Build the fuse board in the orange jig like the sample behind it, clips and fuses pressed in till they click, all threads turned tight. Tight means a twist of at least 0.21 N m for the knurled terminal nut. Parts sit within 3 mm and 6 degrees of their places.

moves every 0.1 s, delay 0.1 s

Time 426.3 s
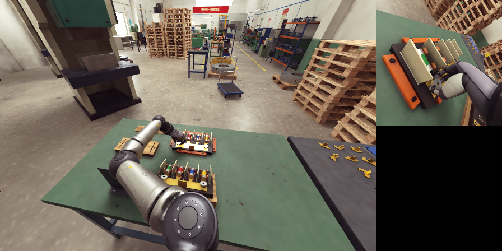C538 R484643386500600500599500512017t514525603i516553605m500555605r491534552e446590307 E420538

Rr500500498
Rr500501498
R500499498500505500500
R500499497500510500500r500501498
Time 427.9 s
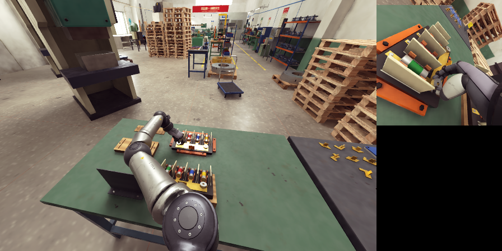C538 R483643384501600501593499464016t508525603i520551604m505558606r491536547e454589315 E420538

hold
hold
hold
hold
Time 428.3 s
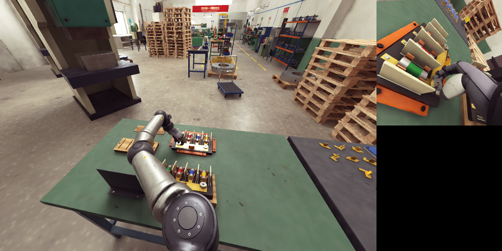C538 R483643384501600501591500459016t508525603i520551604m505558606r491536547e456590316 E420538

R498499495t506528488i497487495m499483493
R500500499t500503500i500499500m500498500
R501499500t500499500i500501500m500501500
R500499499t501498500i500502500m500502500
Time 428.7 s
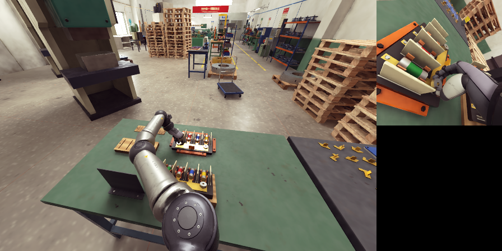C538 R484643385500600500591500458019t507523604i521551605m505559606r491536547e457590318 E420538

R499499498t501497499i500503499m500503499
R499495496t502492500i500507500m500505499r500499502
R499482495t503493500i499509500m500506499r500498505
R500467496t503496501i499509501m500502500r500498506
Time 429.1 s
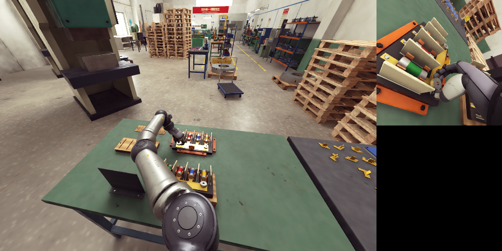C538 R484643386500600500591500458030t509518603i521558605m505564605r491536548e459590320 E420538

R501459498t503499501i499504500m500498500r500499505
R501460499i499500500m500496500r500499504
R501472499
Rt501501500
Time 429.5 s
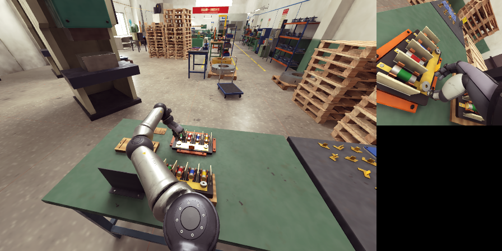C538 R484630386500600500590500457035t512516604i520563605m505563605r491534554e457584319 E420538

hold
R500498499
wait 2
Rt504502501i501503501m500501500
Rt523513499i501517500m500511502r500500506
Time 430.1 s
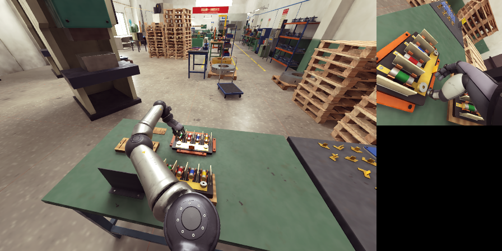C538 R484628385500600500590500457033t513517604i520562605m505562605r491533555e456582319 E420538

Rt540530488i502536493m500532501r499506527
Rt540546474i502549479m499550492r496540545
Rt518553464i501537480m498549482r494577527
Rt495544468i500519487m498529484r495577501
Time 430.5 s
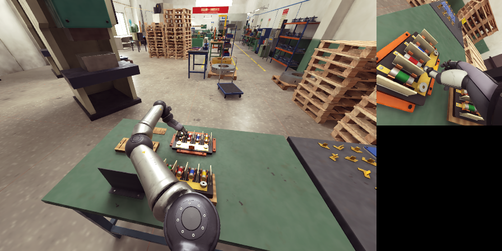C538 R484628385500600500590500457041t559552588i522606594m505604604r489553596e456582319 E420538

Rt486527480i500508493m499512491
Rt491509493i499500500m500502498
Rt496496504i495482514m500483511r501497502
Rt495483511i492454523m500443512r502459514
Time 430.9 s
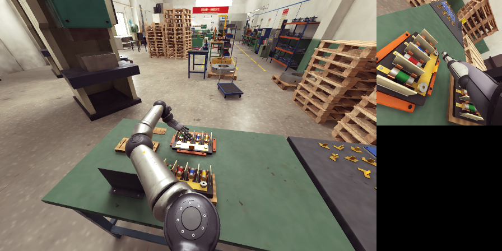C538 R484628385500600500590500457021t549586563i521617586m504622592r485617587e456582319 E420538

Rt487471511i494433517m501420485r505425496
Rt477464503i498442506m502437462r505430467
Rt477469495i501464497m502471464r504461456
Rt484480495i500487497r502490471
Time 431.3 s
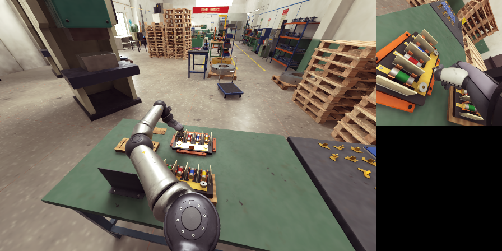C538 R484628385500600500590500457000t531554573i514549607m505539575r491537575e456582319 E420538

Rt492490497i500496499m500498494
Rt496497498i500497499m500500495r500500497
R504498500500495499500t499498498
R511498503500486498500t499499499i500499500m500500498r500500499e494507495
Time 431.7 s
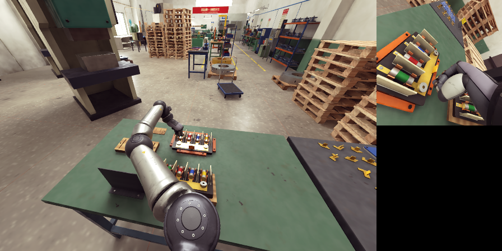C538 R484628385500600500590500457000t519539569i514541605m505537563r492534556e456582319 E420538

R519498505500476497500t498498499i500499500
R525498508501468496500i500501500
R529497509501462496500
R531496510502460495500
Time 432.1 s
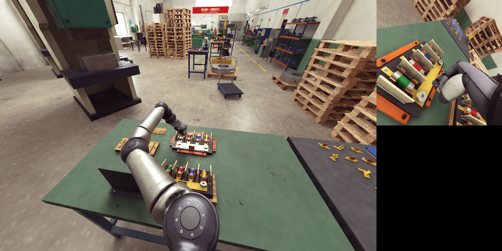C538 R490628388503600500599497483000t518537567i515539604m505537562r492534555e453584316 E420538

R532496509502459495500e485501484
R532497509502459495500i500501501
R532497509503459495500
R532497510504459496500
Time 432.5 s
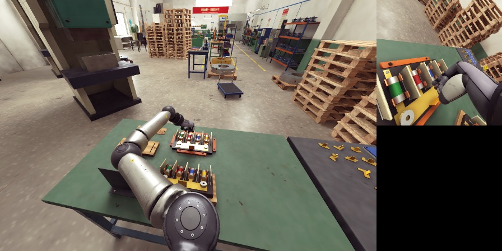C538 R500627392506600505595492530000t517537567i515539604m505537562r492534555e448584311 E420538

R531497509504461496500e506460505
R529496508504464496500e515453511
R527496507504467496500e526445515
R525498506504469497500e530455517
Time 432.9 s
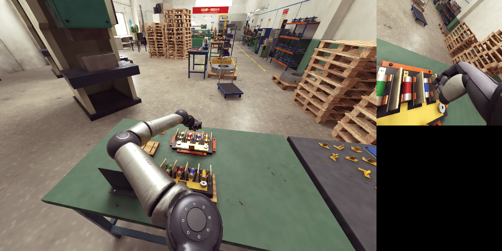C538 R510626395506599512573488567000t517537567i515540604m505537562r492534555e449572312 E420538

R525499505504471498500e527477518
R526499506504471498500e526496520
R527497509505467498500
R529496510506463498500
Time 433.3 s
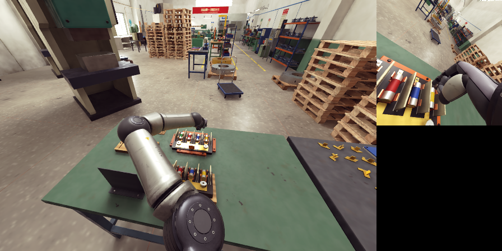C538 R518626398503598517547484587000t517537567i515540604m505537562r492534555e458562318 E420538

R532495511506459499500
R532497510506460500500
R525507507505469500500
R516517504504481501500
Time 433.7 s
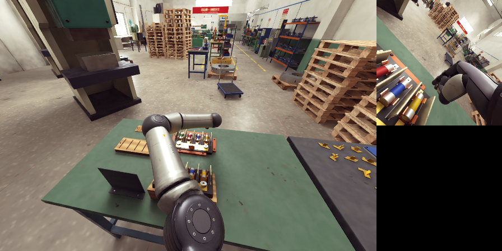C538 R528626401494597522506478597000t517537567i515540604m505536562r492534555e471567327 E420538

R506516501502491500500
R501509500
R499502499500499500500
hold
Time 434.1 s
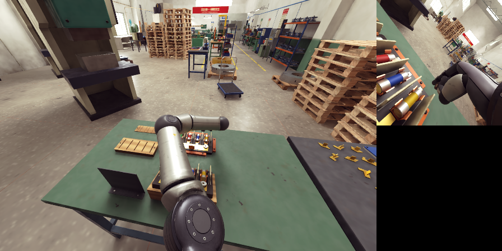C538 R531630402491597524494476597000t517537567i515540604m505537562r492534555e480570331 E420538

hold
hold
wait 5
R499511499
R498523499
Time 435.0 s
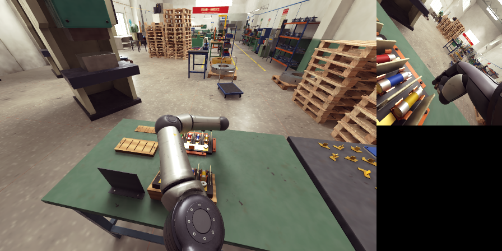C538 R531630402491597524494476597000t517537567i515540604m505537562r492534555e480570331 E420538

R499531499
R498530499
R499523498
R498515497
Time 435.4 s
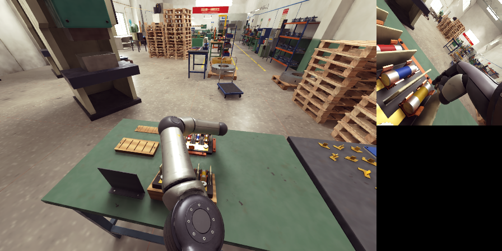C538 R530640402491597524494476597000t517537567i515540604m505537562r492534555e483572332 E420538

R499507495
R498504493
Ri500499500
hold
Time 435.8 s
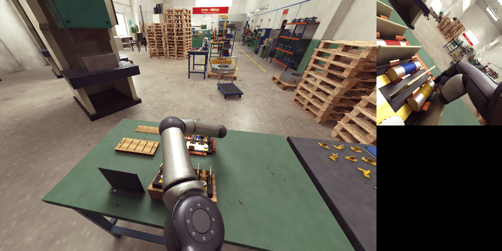C538 R530642401492597524494476597000t517537567i515540604m505537562r492534553e483572333 E420538

R499502500i500499500r500500503
R500499501
R500489501
R500479502r499499503
R499468501
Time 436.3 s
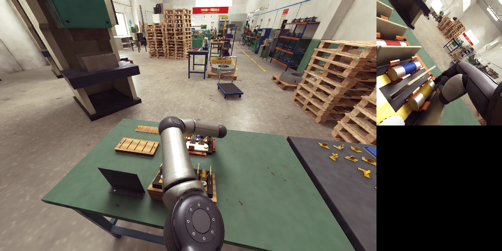C538 R530641401492597524494476597000t517537567i515540604m505537562r492534555e483572332 E420538

R499463499i500501500
R499471498r500500499
hold
Ri500501501
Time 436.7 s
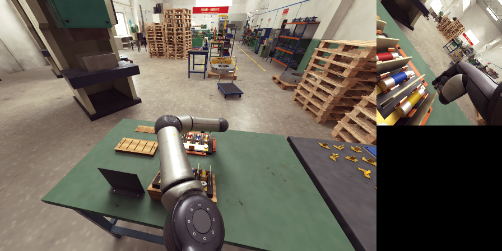C538 R530631401491597524494476597000t517537567i515538604m505537562r491533556e480569331 E420538

hold
hold
Ri499501500
hold
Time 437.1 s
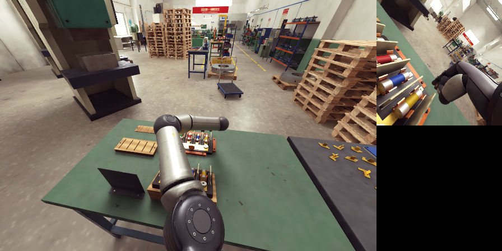C538 R530630401491597524494476597000t517537567i515539604m505537562r491533556e479569331 E420538

Rt500501505i499507502m500500503
Rt499494523i500522504m499503517
Rt497475535i501536503m499517534
Rt496459530i505539499m500545538
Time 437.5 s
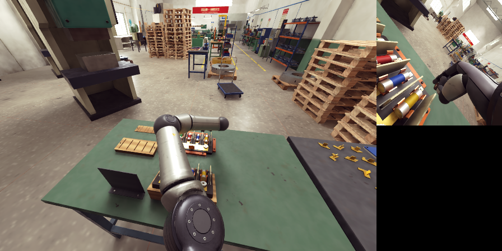C538 R530630401491597524494476597000t517537575i514548606m505536568r491533556e480569331 E420538

Rt497462514i505529496m501547524
Rt498475501i504515497m501535508
Rt499488498m501516500
hold
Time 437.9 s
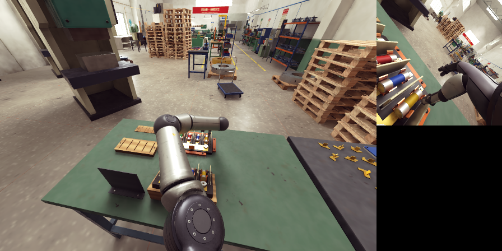C538 R530630401491597524494476597077t513496605i519587605m505583606r491533556e480569331 E420538

Rt500497499
hold
R492498498498501499500t500512501i500489501m500492500
R477497496495503498500t500516501i500485501m500488500
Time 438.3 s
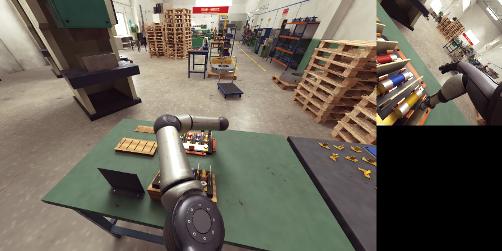C538 R530630401491597524494476597081t512490603i519589604m505589605r491533556e480569331 E420538

R460496494492506498500t500514501i500487501m500489500
R445496492489508497500t500511500i501489500m500489500
R437496491487510497500t500513500i500489500m500488500
R434496491486510497500t500507500i500490500m500488500
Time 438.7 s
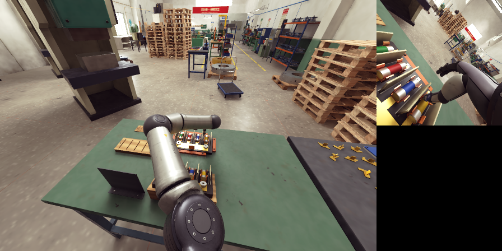C538 R520629400494598517499483599055t513506605i520572606m505576606r491533556e470567327 E420538

R434495491486511498500t500504500i500495500m500493500e459494470
R435495491486511498500t500503500i500496500m500494500e464498471
R443498492487510498500e471504476
R455504493490508499500t501512498i499492499m500493498r500500499e480509484
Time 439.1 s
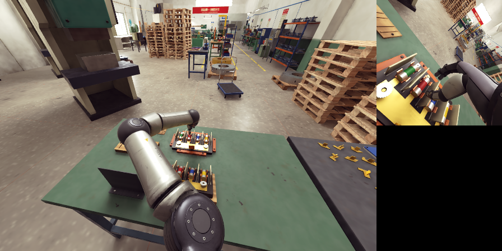C538 R499628397498600501511499599037t513514605i520563606m505564606r491533556e456564317 E420538

R472507495t500502500i500500499m500499500r501500500e489509492
R486506497497503500500t500499500i500502500
hold
Rm500501500
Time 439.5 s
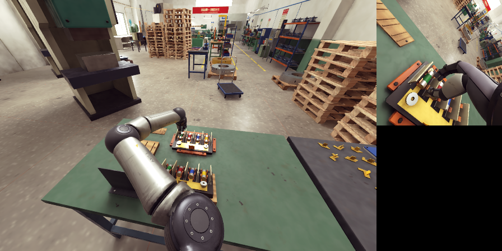C538 R487630395499600492518508598029t513519604i519560605m505561605r492533555e450566312 E420538

hold
hold
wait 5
R499505499
R499512499
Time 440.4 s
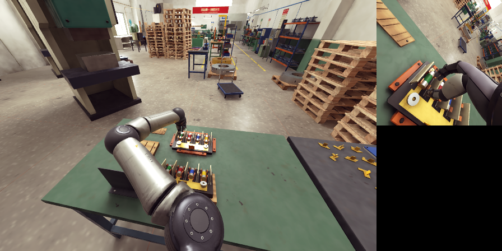C538 R486630395499600492518508598032t513517604i520562605m505562605r492533555e450566312 E420538

R498516499
R499517499
R500515499
R500514498
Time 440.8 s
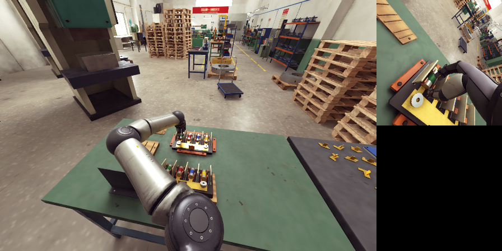C538 R486635395499600492518509598032t513517604i520562605m505562605r492533555e450568312 E420538

R500513499
R500513499
R500514499
R500518498i501501500
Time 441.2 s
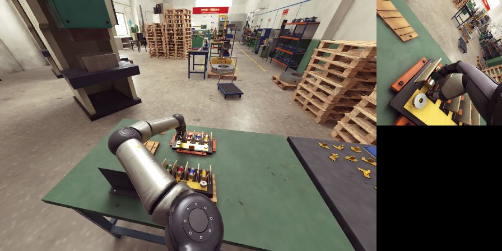C538 R486639396499600493518507598032t513517604i519561605m505562605r492533555e451569314 E420538

R500519498
R500519498
Ri501502502
R499517498i500503503
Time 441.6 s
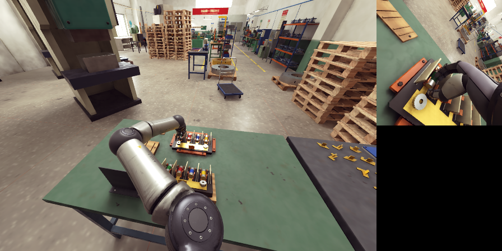C538 R486639397499600496518505598030t513517604i520560603m505561604r492533555e451570315 E420538

R499511497
R499504497i500504503m500502501e500503501
R499494497i501505503e499498499
R499484498e499494498
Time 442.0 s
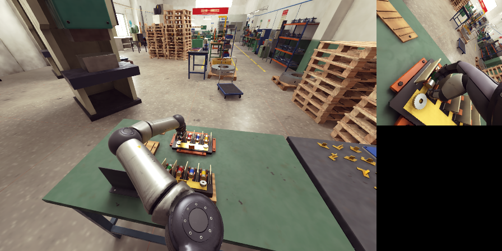C538 R486639396499600495518506598031t513517604i520560605m505562605r492533555e451570314 E420538

R499476498e499490497
R500470498i500500499e500487497
R501477497i499498499e500491498
Re501496500
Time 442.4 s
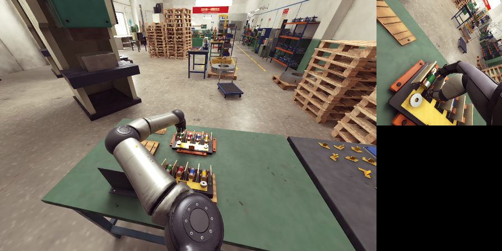C538 R486632395499600492518508598033t513517604i520563606m505562605r492533555e450567312 E420538

Ri500499499
hold
hold
hold
R500506499
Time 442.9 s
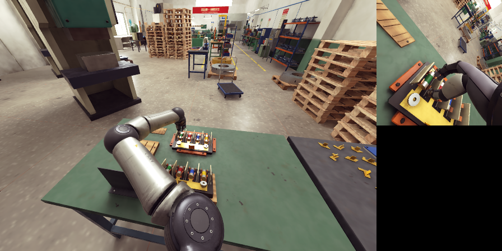C538 R486630395499600492518508598032t513517604i520562605m505562605r492533555e450566312 E420538

R500512500
R500517500
R500517500
R500515499
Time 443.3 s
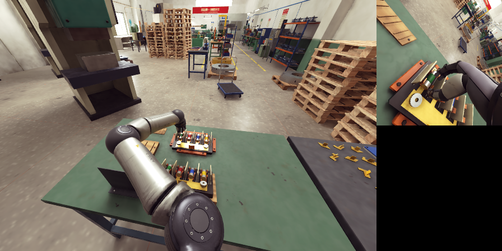C538 R486634395499600492518508598032t513517604i520562605m505562605r492533555e450567312 E420538

R500514499
R500513499e501508503
R500513499e501509503
R500513499e501509503
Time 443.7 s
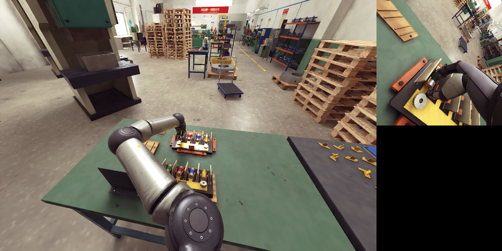C538 R486638395499600492518508598032t513517604i520561605m505562605r492533555e451569313 E420538

R500517498e502509504
R500518498e502507503
R499519498i499501502m500501501e502507503
Ri499502502e502506503
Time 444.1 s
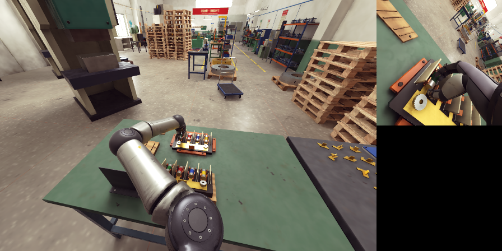C538 R486639397499600495518505598030t513517604i520560604m505560604r492533555e451571315 E420538

R499517498m500502502
R500512497i500503503m501503502
R500504497
R500494498i500504503m501504502
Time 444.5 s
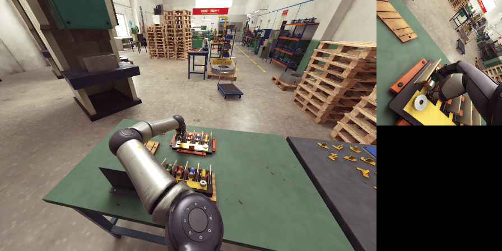C538 R486639397499600495518505598031t513517604i520560605m505561605r492533555e450570315 E420538

R500485499e500494499
R500476499i499503500e499491497
R500470498i500500499m500500499e499490497
R500477496i500499498m500498499e500493499
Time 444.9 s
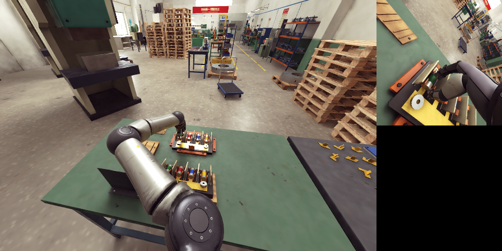C538 R486634395499600492518508598034t513517604i520563607m506564607r492533555e450568312 E420538

Ri500499499
R500496499i500499499
hold
hold
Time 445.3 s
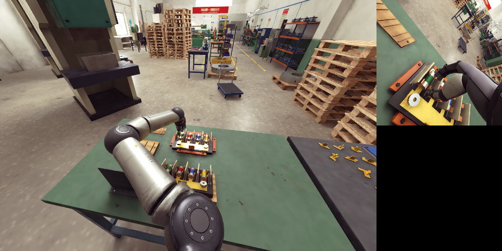C538 R486630395499600492518508598032t513517604i520562605m506562606r492533555e450566312 E420538

hold
R513499497
R526500495
R538503493
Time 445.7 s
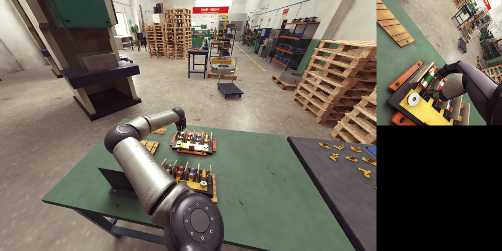C538 R487630395499600492518508598032t513517604i520561605m506562606r492533555e450566312 E420538

R540507492e516499515
R530514494
R516520496
R505521498
